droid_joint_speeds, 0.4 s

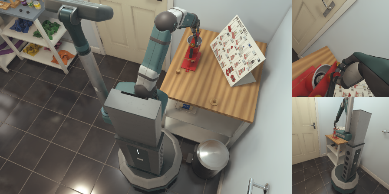R joints 14 28 103 10 -19, 647 -146 1037, 2 -21 -98, 100 2 2, 11, tips 17 32 124, 24 58 125, 5 58 124. Torso joints 679. Base. Camera -506 -250 2125, 47 21 -86, 32 -95 -6

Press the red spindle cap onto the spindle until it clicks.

[0.00, -0.02, -0.01, 0.03, 0.00, 1.00, -0.006, -0.015, 0.009, 0.002, 0.006, 0.004, 0.000, 0.009, 0.006, -0.001, 0.000, 0.000, 0.000]
